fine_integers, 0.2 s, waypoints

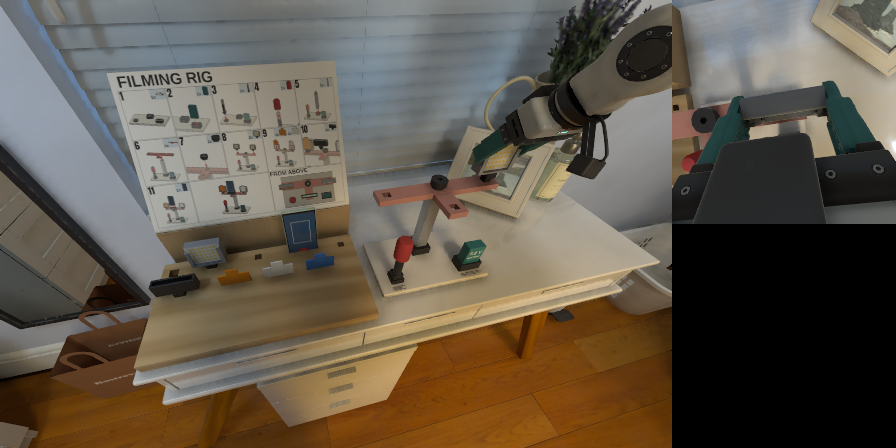R 974 -70 1022, 57 17 -81, 29 -96 0, 70. Base. Head 4 44. Camera 524 200 1254, 71 5 -70, 7 -100 0
97364,-6978,102188,-28724,-4338,-9397,6965,0,0,0,667,7719

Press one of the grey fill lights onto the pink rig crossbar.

97396,-6984,101727,-28729,-4329,-9316,5719,-7,4,1,678,7725
